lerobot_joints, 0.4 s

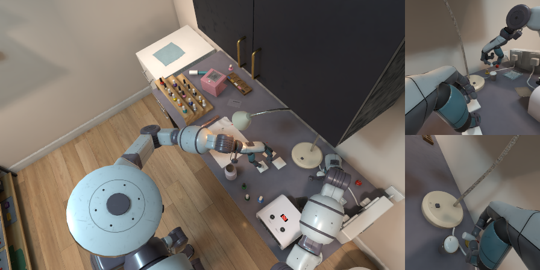R joints 82 26 -38 76 47 -65 -17, 951 -161 89, 19 -10 -98, 76 65 8, 1, tips 24 42 133, 27 72 135, 9 55 81. L joints 67 45 -46 119 35 -56 56, 718 61 110, 14 -43 -89, -96 15 -22, 34, tips 22 -32 153, 33 -86 154, 9 -86 154. Torso joints 391. Base. Camera 316 -329 1339, 17 50 -85, 83 -54 -16
{"right_j1.pos": 81.8, "right_j2.pos": 25.9, "right_j3.pos": -37.6, "right_j4.pos": 76.3, "right_j5.pos": 47.1, "right_j6.pos": -64.8, "right_j7.pos": -17.2, "right_grip.pos": 1, "right_thumb_x.pos": 24.4, "right_thumb_y.pos": 42.3, "right_thumb_z.pos": 133.1, "right_index_x.pos": 27.0, "right_index_y.pos": 71.7, "right_index_z.pos": 135.1, "right_middle_x.pos": 8.6, "right_middle_y.pos": 54.9, "right_middle_z.pos": 81.4, "left_j1.pos": 66.9, "left_j2.pos": 44.7, "left_j3.pos": -46.3, "left_j4.pos": 119.3, "left_j5.pos": 35.4, "left_j6.pos": -56.2, "left_j7.pos": 56.3, "left_grip.pos": 28, "left_thumb_x.pos": 21.6, "left_thumb_y.pos": -31.9, "left_thumb_z.pos": 153.2, "left_index_x.pos": 33.5, "left_index_y.pos": -85.8, "left_index_z.pos": 154.5, "left_middle_x.pos": 9.1, "left_middle_y.pos": -85.9, "left_middle_z.pos": 154.3, "t1.pos": 391.3, "forward.pos": 0.0, "left.pos": 0.0, "turn_left.pos": 0.0}

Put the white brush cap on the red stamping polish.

{"right_j1.pos": 75.5, "right_j2.pos": 26.0, "right_j3.pos": -34.6, "right_j4.pos": 93.7, "right_j5.pos": 37.1, "right_j6.pos": -73.7, "right_j7.pos": 9.3, "right_grip.pos": 0, "right_thumb_x.pos": 24.4, "right_thumb_y.pos": 46.2, "right_thumb_z.pos": 132.0, "right_index_x.pos": 27.5, "right_index_y.pos": 68.1, "right_index_z.pos": 133.3, "right_middle_x.pos": 8.6, "right_middle_y.pos": 54.9, "right_middle_z.pos": 80.6, "left_j1.pos": 59.9, "left_j2.pos": 44.5, "left_j3.pos": -39.7, "left_j4.pos": 121.3, "left_j5.pos": 33.1, "left_j6.pos": -44.1, "left_j7.pos": 64.1, "left_grip.pos": 25, "left_thumb_x.pos": 21.6, "left_thumb_y.pos": -34.2, "left_thumb_z.pos": 153.1, "left_index_x.pos": 33.5, "left_index_y.pos": -84.3, "left_index_z.pos": 154.5, "left_middle_x.pos": 9.1, "left_middle_y.pos": -84.4, "left_middle_z.pos": 154.3, "t1.pos": 390.9, "forward.pos": 0.0, "left.pos": 0.1, "turn_left.pos": 0.0}
